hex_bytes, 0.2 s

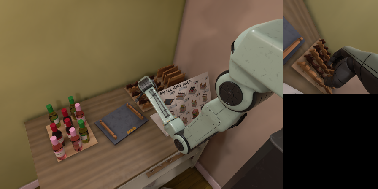R 104 850 908, 51 81 29, -48 -2 88, 44, tips 20 23 149, 31 84 150, 8 87 150, -13 48 80. Base. Camera 1012, 4 70 72, 100 -6 0

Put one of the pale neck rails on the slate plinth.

8728399FB7656B4796C238008558007FF7E78018007A7800800800800800800800
